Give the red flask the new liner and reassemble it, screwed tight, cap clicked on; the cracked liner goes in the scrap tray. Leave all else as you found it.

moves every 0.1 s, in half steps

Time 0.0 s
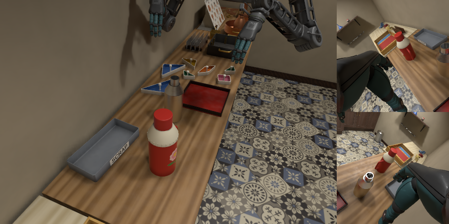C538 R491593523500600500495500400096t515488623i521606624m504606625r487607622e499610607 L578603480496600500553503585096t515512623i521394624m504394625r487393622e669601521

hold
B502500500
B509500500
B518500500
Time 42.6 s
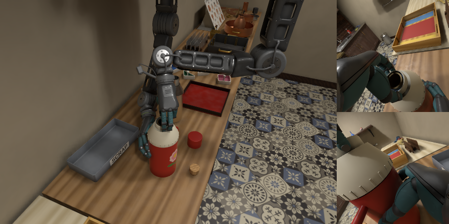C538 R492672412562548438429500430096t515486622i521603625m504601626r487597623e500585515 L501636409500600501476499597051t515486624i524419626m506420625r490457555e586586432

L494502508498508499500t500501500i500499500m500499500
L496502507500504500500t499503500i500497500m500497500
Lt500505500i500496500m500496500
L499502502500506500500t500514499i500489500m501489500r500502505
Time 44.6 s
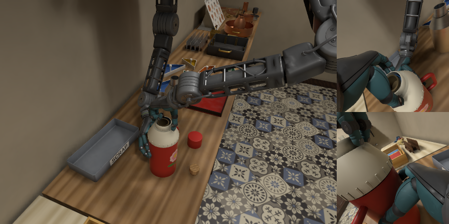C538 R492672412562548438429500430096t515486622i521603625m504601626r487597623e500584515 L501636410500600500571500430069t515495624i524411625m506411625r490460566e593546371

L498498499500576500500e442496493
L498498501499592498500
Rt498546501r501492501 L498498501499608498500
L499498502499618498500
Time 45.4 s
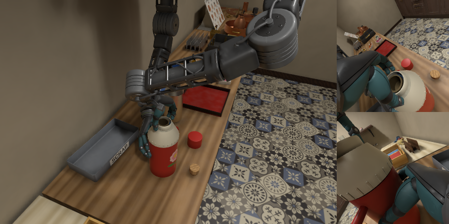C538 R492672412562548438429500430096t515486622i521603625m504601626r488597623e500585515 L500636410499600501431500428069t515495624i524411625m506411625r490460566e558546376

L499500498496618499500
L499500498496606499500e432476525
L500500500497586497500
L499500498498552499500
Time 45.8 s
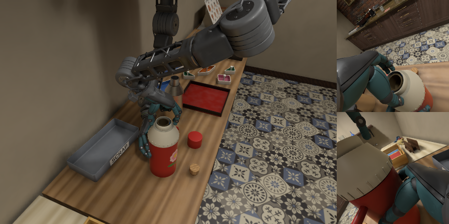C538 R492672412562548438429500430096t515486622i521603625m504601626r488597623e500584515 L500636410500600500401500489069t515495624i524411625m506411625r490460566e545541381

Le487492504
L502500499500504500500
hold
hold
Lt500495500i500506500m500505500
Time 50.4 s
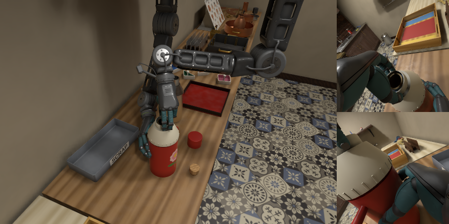C538 R492672412562548438429500429096t515486622i521603625m505601626r488597623e500584515 L501635409500600500475500597054t516487624i524418625m506419625r490457556e586585433

L495498505500508500500t500501500i500499500m500499500
Lt500504500i500497500m500497500
Lt500506500i500496500m500495500
L497498503t500507500i500494500m500493500r500502504
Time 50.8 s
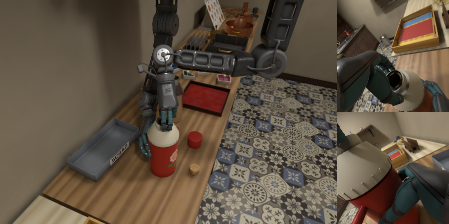C538 R492672412562548438429500430096t515486622i521603625m505601626r488597623e500584515 L501635409500600500478500598064t516492624i524413625m506414625r490457556e586585432

L499498502500508500500t499505500i500495500m501494500r500503506
L500500500500532500500i500498500m501498500r500503507
L502502499499560498500i500501500r500501505e550492447
L502500499499588498500i500502500r500500504
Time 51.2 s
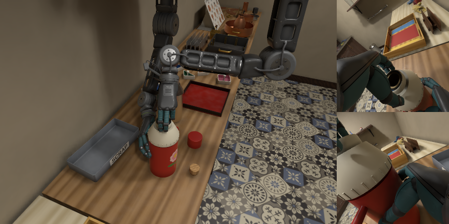C538 R492672412562548438429500430096t515486622i521603625m505601626r488597623e500585515 L500635410500600500508500600070t515496624i524410625m507410625r490460564e591585427

L500500500500608500500m500501500
L502500499500618500500e580446386
L501500498500620500500
L501500498500620500500
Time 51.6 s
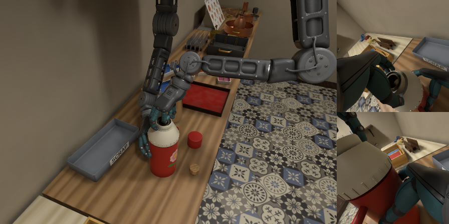C538 R492672412562548438429500430096t515486622i521603625m505601626r488597623e500584515 L501635410501600499580500560070t515496624i524411625m507411625r490460566e606575405

L500500500502618499500e521418382
L499498498502608501500
L499498496502600501500
L499500498502590499500
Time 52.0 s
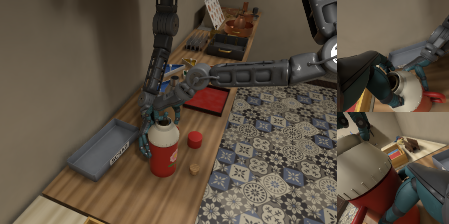C538 R492672412562548438429500430096t515486622i521603625m505601626r488597623e500585515 L501635410501600500599499487070t515496624i524411625m507411625r490460566e607559384

L498498494500578500500
L499498496500572500500
L497498497502570499500e442450456
L495498497502574499500
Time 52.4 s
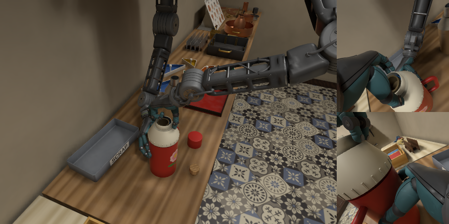C538 R492672412562548438429500429096t515486622i521603625m505601626r488597623e500585515 L501635410500600500579500439070t515496624i524411625m507411625r490460566e597547372

L497498497500576500500
L498500501500582500500
L498500501499596498500
L496500501499612498500e405504508
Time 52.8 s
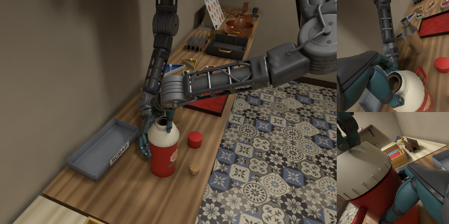C538 R492672412562548438429500429096t515486622i521603625m505601626r488597623e500584515 L501635410500600500527500404070t515496624i524411625m507411625r490460566e584546371

L499498502499618498500
L498498501499620498500
L500500500499620498500e393492526
L498502501498620499500
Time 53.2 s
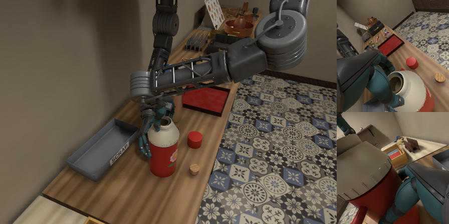C538 R492672412562548438429500429096t515486622i521603625m505601626r488597623e500585515 L500635410499600501444500417070t515496624i524411625m507411625r490460566e563546375

L499500498498620499500
L500500500498618499500e421482530
L499500498498602499500e434472523
L499500498496580499500
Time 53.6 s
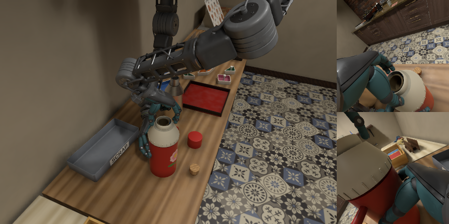C538 R492672412562548438429500429096t515486622i521603625m505601626r488597623e500584515 L500635410500600501402500480070t515496624i524411625m507411625r490460566e546542380

L499500498498544499500
hold
L500500500500502500500
hold
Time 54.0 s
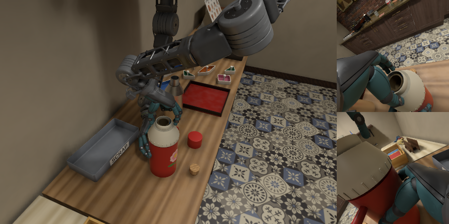C538 R492672412562548438429500429096t515486622i521603625m505601626r488597623e500584515 L500635410500600500400500493070t515496624i524411625m507411625r490460566e544541382

Rt500546501i499469504r500493501
Lt500495500i500506500m500505500
hold
Lt500495500i500505500m500505500
Lt500496500i500505500m500505500
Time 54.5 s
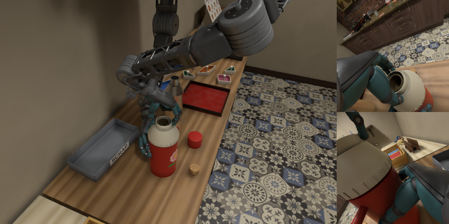C538 R492672412562548438429500429096t515487622i521603625m504601626r488597623e500584515 L500635410500600500400500493060t515491624i524417625m507416625r490460566e544541382

Lt500496500m500505500
Lt500499500i500501500m500501500
Lt501482498i499509499m499507498r500500498
Lt502466493i498517498m499515496r500500497
L498500501500492500500t503460490i498520497m499518495
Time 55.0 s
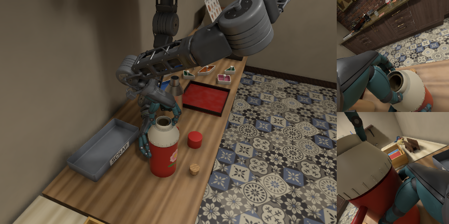C538 R492672412562548438429500429096t515487622i521603625m504601626r488597623e500584515 L500635410500600500400500492052t515487624i524419625m506420625r490460564e544541382

L500500500500466500500t502467492i498517497m500515496r500500497
L500500500500434500500t502472494i499516498m500514497r500500497
L502500499501406502500t501480497i499513499m500511498e547512476
L502500501501390502500t501485498i499510499m500508499r500500497
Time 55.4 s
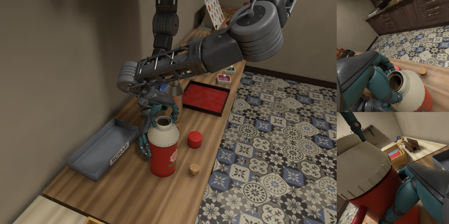C538 R492672412562548438429500429096t515486622i521603625m504601626r488597623e500584515 L500635410500600500417500444053t514487624i524419625m506420625r490460561e549543379

L502500499502382501500t501489499i499507500m500506500
L500500500502380501500t502491500i499506500m500504500r500499497e593510468
L502500499501380502500t502492500i499504500m500502500
L502500501501382502500t502493500i499503500r500498499
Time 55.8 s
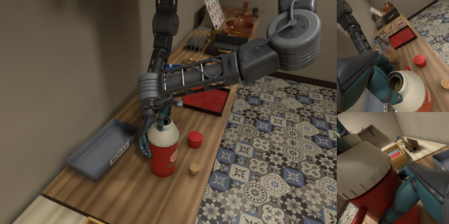C538 R492672412562548438429500429096t515486622i521603625m504601626r488597623e500584515 L500635409500600499489499401054t514489625i524420626m506420626r490459557e568545372

L502502501501382502500t502490499i499504499e606496479
L502502499501384502500t502486498i499506499m500505499
L502500501501400502500t503480497i499509499m500507498
L505500503501414502500m500508498r500500499
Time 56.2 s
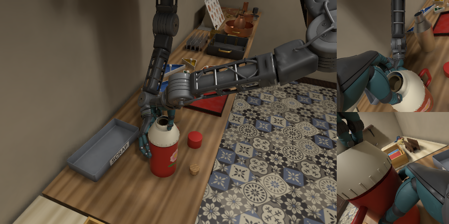C538 R492672412562548438429500429096t515486622i521603625m504601626r488597623e500585515 L500635409501600500562499422053t514488624i524420625m506420625r490457557e587544369

L504500505501422502500t503485499i499508500m500506499e564518515
L502500506501424504500t503487499e575548539
L502502508501426502500t504489499i499507499m501505499e573560554
L502502506500424500500t504490499i499505499m501504499r499499499e560560558
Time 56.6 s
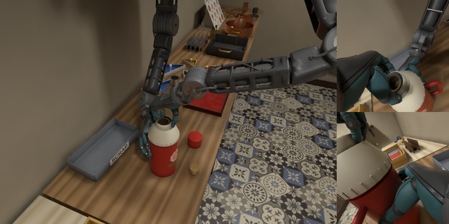C538 R492672412562548438429500429096t515486622i521603625m505601626r488597623e500584515 L500635409501600500594500466054t513489624i524420625m506420625r490457556e601551375

L502502506500418500500
L502502506498410501500t505489500
L500500506499400502500t505487499i499507499m500506499
L500500506499390502500t505486499
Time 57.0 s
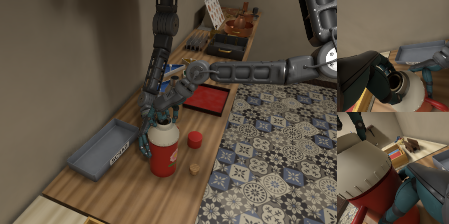C538 R492672412562548438429500429096t515486622i521603625m505601626r488597623e500585515 L500635409500600501595500532054t514488624i524419625m506419625r489456555e609565391

L500500506498382501500t505486499i499509500m500507499e482584623
L498500507498380501500
L497500505498380501500
L499500504500380500500e417554621
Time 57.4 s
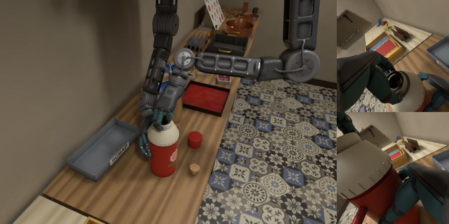C538 R492672412562548438429500429096t515486622i521603625m505601626r488597623e500585515 L501634409499600501537500593053t515488624i524419626m506419625r489456555e603580416

L500498506500388500500e409534592
L498498507499402498500
L497498505499430498500e433510550
L497498505499466498500t503488499i499509499
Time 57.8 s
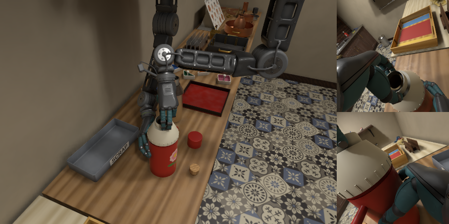C538 R492672412562548438429500429096t515486622i521603625m504601626r488597623e500585515 L501634409499600500477499597053t516487624i524418626m506419625r489456555e587585432

L499500504499490498500
L499500504
L497498505
L500500500500500500500t501488499
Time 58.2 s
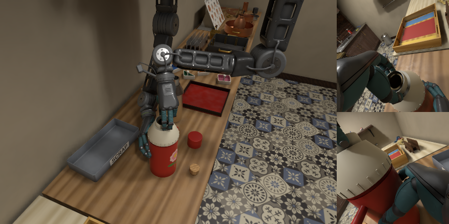C538 R492672412562548438429500429096t515486622i521603625m504601626r488597623e500585515 L501634409500600500475500597053t516487624i524418626m506419625r489456555e586586433

hold
hold
hold
L500500500
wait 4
L497500503500504500500t500493500i499505500m500503500
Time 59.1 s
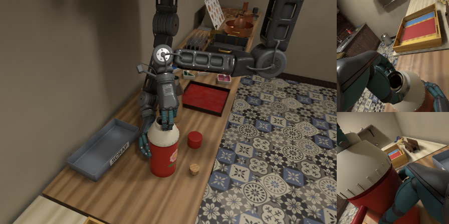C538 R492672412562548438429500429096t515486622i521603625m504601626r488597623e500585515 L501635409500600500475500597054t516488624i524419626m506419625r489456555e586586433

Rt499546501i500468504r501494501 L495498505500508500500t500499500i500501500m500501500
Lt500502500i500498500m500498500
L499500504t500504500i500497500m500496500
Lt500508500i500494500m500493500r500501502
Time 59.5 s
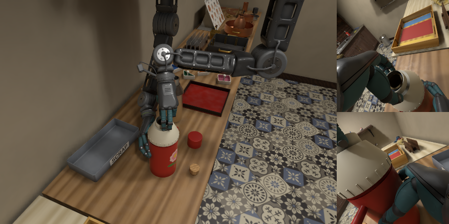C538 R492672412562548438429500430096t515487622i521603625m504601626r488597623e500585515 L501634409500600500478500598061t516490625i524414626m506415626r489457556e586586432

L499500502500506500500t500506500i500494500m501493500r501502506
L500500500499528498500m501495499r501503506
L501500498499556498500t499501500i500500499m501499500r500502507
L501502498500586500500i500501500m500501500r500501505e572480424
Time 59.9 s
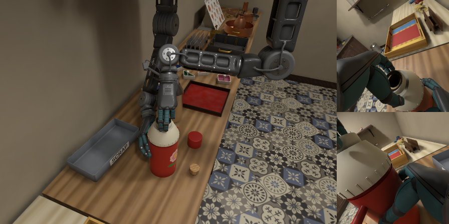C538 R492672412562548438429500430096t515487622i521603625m504601626r488597623e500585515 L500634409500600500506500600070t515495625i524411625m507410625r490460563e591585428

L502502499500608500500i500501500
L504500499500618500500e582450386
L502500499500618500500r500500501
L501500498500618500500e545424379
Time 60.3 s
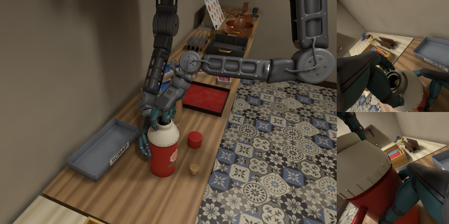C538 R492672412562548438429500430096t515487622i521603625m504601626r488597623e500585515 L501635410501600499578500562070t515496625i524411626m506411626r490460566e606576406

L500500500502618499500
L501498496502610501500
L499498496502600501500
L499498496500590500500
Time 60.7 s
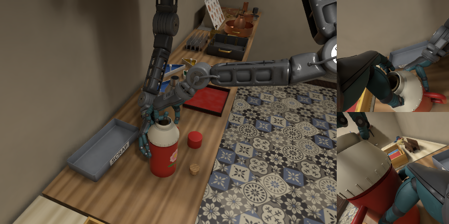C538 R492672412562548438429500430096t515487622i521603625m504601626r488597623e500584515 L501635410500600499599500489070t515496625i524411626m506411626r490460566e607559384

L499498496500582500500
L499498496502574499500
L498498494502572499500e441448452
L496500495500572500500
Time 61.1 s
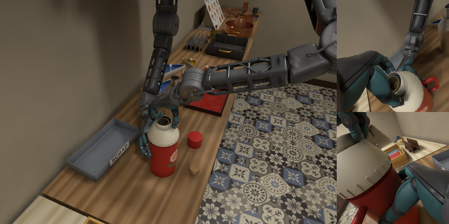C538 R492672412562548438429500430096t515487622i521603625m504601626r488597623e500585515 L501635410500600499579500439070t515496625i524411626m506411626r490460566e597547372

L497500497500572500500
L499500502501574498500
L498498501499590498500
L498498501499608498500
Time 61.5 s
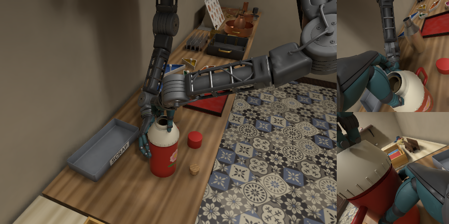C538 R492672412562548438429500430096t515487622i521603625m504601626r488597623e500585515 L501635409500600500531500405070t515496625i524411626m506411626r490460566e585546371

L498498501499618498500e396502512
L498500501499620498500
L498500499499620498500
L498500501498620499500e398488528
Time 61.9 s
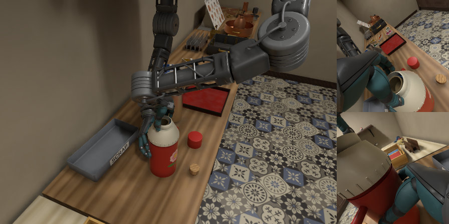C538 R492672412562548438429500430096t515487622i521603625m504601626r488597623e500585515 L500635410500600501448501415070t515496625i524411626m506411626r490460566e564547375

L500500500498620499500
L499500498498620499500e417478529
L500502500498606499500e432474523
L499500498496586499500
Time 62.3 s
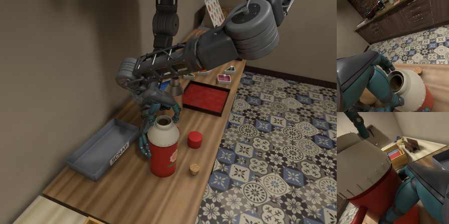C538 R492672412562548438429500430096t515487622i521603625m504601626r488597623e500584515 L500635410500600501403500477070t515496625i524411626m506411626r490460566e547542380

L501500498498552499500
L500500500
hold
hold
Lt500497500i500504500m500505500
